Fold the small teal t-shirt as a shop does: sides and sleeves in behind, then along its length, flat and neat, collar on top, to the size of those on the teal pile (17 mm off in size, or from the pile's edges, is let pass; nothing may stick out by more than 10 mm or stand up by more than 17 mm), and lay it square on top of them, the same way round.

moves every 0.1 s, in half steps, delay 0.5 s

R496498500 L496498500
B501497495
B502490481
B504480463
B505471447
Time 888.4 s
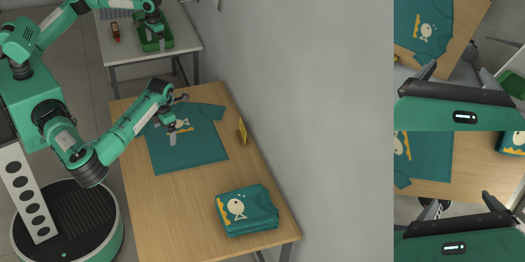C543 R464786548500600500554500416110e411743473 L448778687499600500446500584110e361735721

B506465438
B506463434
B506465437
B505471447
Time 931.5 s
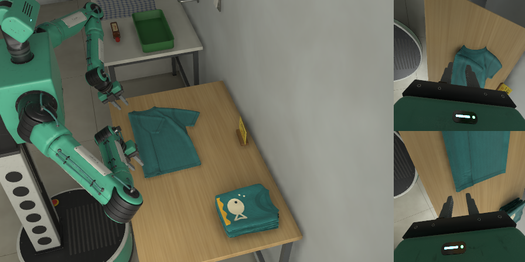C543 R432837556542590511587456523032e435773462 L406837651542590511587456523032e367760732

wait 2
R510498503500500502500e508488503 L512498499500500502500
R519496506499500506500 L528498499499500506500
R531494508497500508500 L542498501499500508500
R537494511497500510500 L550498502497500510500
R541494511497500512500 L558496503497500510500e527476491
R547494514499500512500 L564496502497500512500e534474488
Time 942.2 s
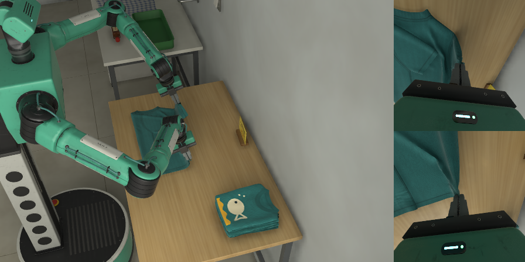C543 R483843571529595508592470524003e448766478 L467830647529595508592470524002e398747714

R481502494504500482500 L441510485504500484500
R480504496504500482500 L445514485504500484500
R480506496504500484500 L449520488504500484500
R482506496504500484500 L453524488504500484500e501532492
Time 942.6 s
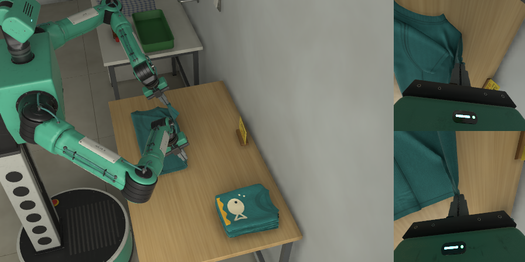C543 R479843570540591510588459523003e446767475 L455829644540591511588459523002e394747717

R484506496504500484500 L457524489504500484500
R486508496504500484500e492512497 L463524489504500484500
R488510497504500484500 L467526492504500486500
R490510497504500484500 L473528493504500486500
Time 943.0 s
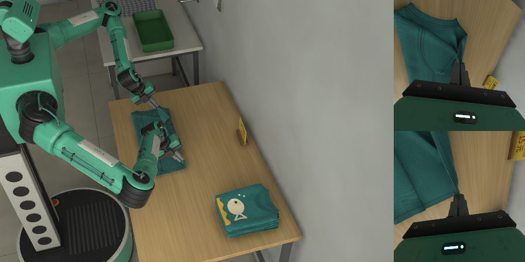C543 R475843569551585513582448522003e443771472 L443832641550585513582448522002e392753718

R492510499504500486500 L477528493504500486500
R492508499503500488500 L482524496503500488500
R494506499503500490500 L486522498503500490500
L492514499503500494500
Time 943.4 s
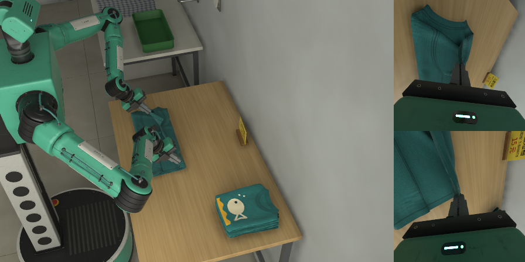C543 R472845568559579516576439520003e441773470 L436837639559579516576439520002e392760717

hold
hold
hold
L498498500
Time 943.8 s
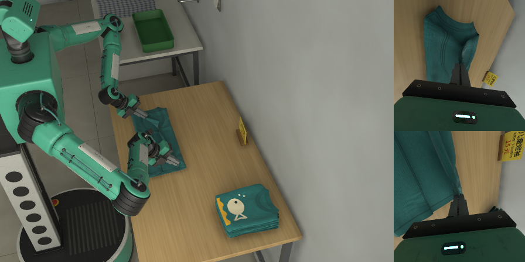C543 R471847568566573518571432518003e439777470 L432843638566573517571432519002e392768715

R500500500
hold
hold
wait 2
R496498500500500498500 L494500499500500496500
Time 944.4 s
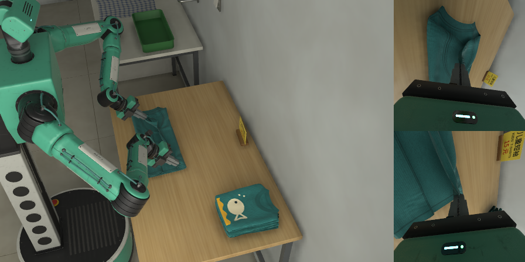C543 R471848568566573518570431518003e439777470 L432843638566573518570431518002e392769714

R492500499500500496500 L488500497501500492500
R488500497501500494500 L484502496503500490500
R486502496503500492500 L482504496503500488500
R486502496503500490500 L482508496504500486500e506520487
R486504496501500490500 L482510496504500484500e504524486
R488504497501500492500 L484510496504500486500e493532491
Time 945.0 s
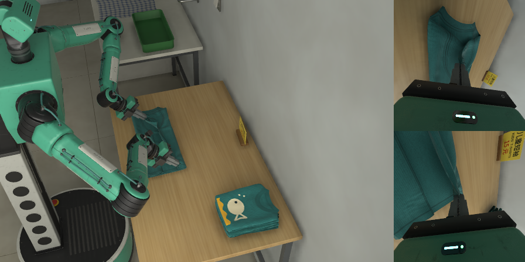C543 R471848567567572518570431518003e439778470 L431844637568571518569430518002e392770714

R488504499503500492500 L484512496503500488500e487536494
R490504499 L488512499503500488500e484534496
R492504497500500496500 L492508499e484528498
L494504499500500496500e488516501
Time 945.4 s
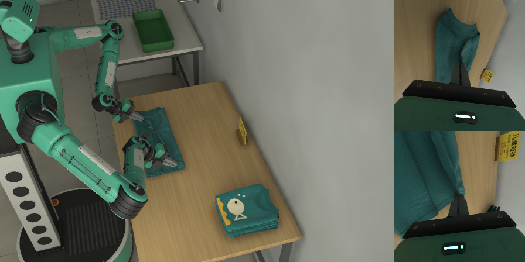C543 R468849567571568519565426517002e437780469 L428845637574564520562423516002e392775711

L498500500
hold
hold
hold
